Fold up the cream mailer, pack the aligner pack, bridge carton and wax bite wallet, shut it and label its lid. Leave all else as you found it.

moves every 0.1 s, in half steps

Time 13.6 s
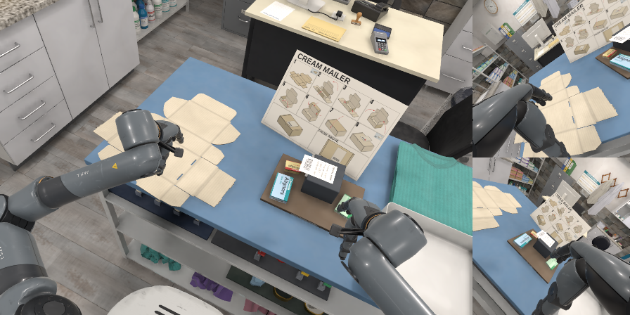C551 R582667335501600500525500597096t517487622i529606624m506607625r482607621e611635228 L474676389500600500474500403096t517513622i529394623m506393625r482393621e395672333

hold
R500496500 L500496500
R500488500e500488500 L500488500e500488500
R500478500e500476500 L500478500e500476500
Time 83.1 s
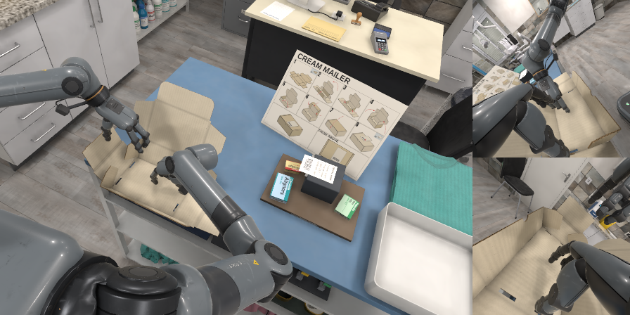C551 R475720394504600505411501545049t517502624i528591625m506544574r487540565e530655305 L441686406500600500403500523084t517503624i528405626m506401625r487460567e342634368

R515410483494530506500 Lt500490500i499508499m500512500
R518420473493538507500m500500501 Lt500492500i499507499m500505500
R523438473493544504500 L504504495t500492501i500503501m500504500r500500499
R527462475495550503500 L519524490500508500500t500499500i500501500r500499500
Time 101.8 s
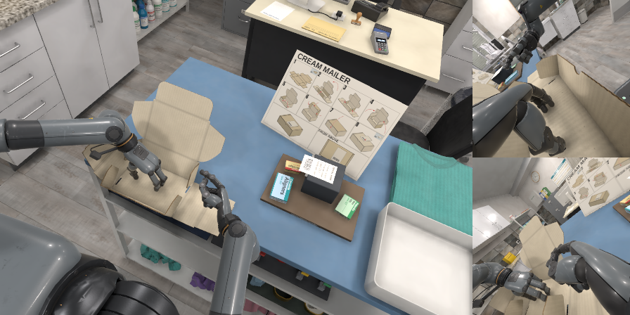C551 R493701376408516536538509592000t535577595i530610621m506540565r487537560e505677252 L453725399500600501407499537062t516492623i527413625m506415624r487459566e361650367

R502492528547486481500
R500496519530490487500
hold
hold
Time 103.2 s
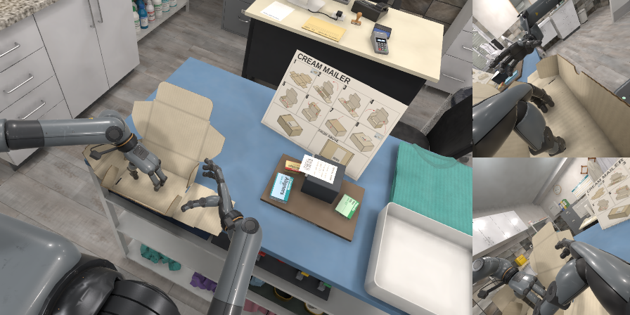C551 R493700379407517534531485594096t519471613i532629607m506625611r481618611e502680259 L453725399500600501407499537062t516492623i527413625m506415624r487459566e361650367

Ri500501499r499513493
R498502508
R484504520
R467506534
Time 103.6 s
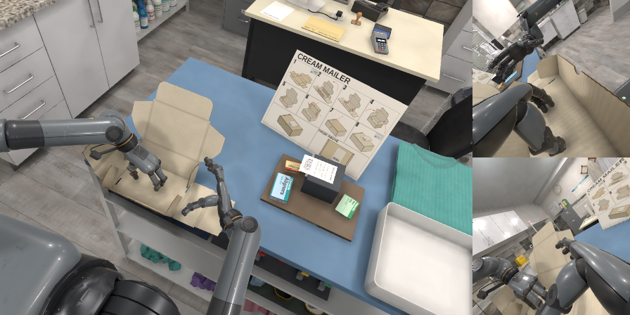C551 R492700381407517534531485594096t517463607i532630606m506631608r480630604e502680260 L453725399500600501407499537062t516492623i527413624m506415624r487459566e361650367

R459506539500500500500
R459504539
R460506538
R463508534
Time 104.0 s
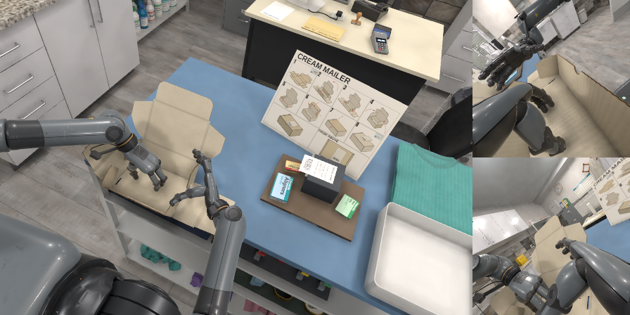C551 R482701388407517534531484594096t517463607i532630606m506631608r480630604e499681265 L453725399499600501407499537062t516492623i527413624m506415624r487459566e361650367

R474514515492500503500
R487522494486500504500
R490518481
R492510477
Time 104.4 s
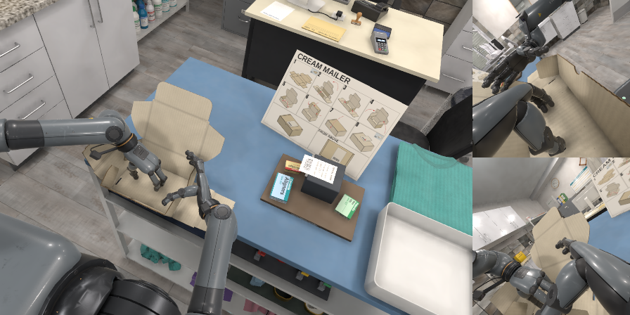C551 R478703387407517532531490594096t517463607i532630606m506631608r479631604e498681264 L453725399499600501407499537062t516492623i527413625m506415624r487459566e361650367

R492510477500500500500
R490510478500500500500
R490512478503500501500
R492514477503500501500
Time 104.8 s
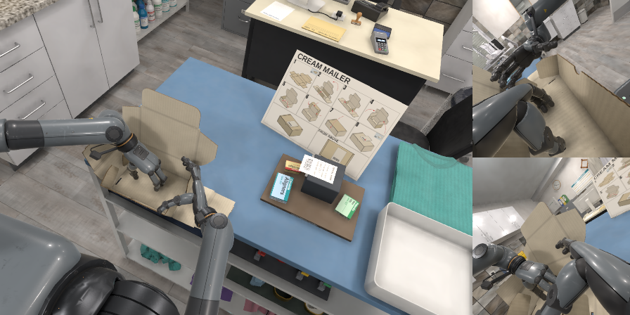C551 R475704382407518533531487594096t517463607i532630606m506631608r479631604e495681259 L453725399500600501407499537062t516492623i527413625m506415624r487459566e361650367

R492514477503500501500
R491514479504500499500
R494516487511500498500r500499500
R498520497518500495500e490502507
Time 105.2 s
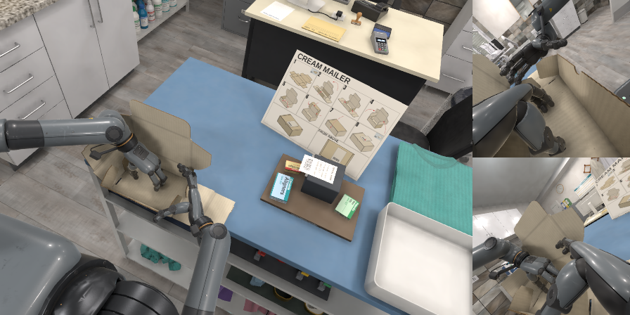C551 R473706377408517534531481593096t517463607i532630606m506631608r479631604e491681255 L453725399500600501407499537062t516492623i527413625m506415624r487459566e361650367

R501524502523500495500e500502514
R502522503522500493500t500502501i500498502m500498502r500498502e504502517
R506514506514500496500t500503502m500499501e506502513
R508508509t499504503i500498502r501495505
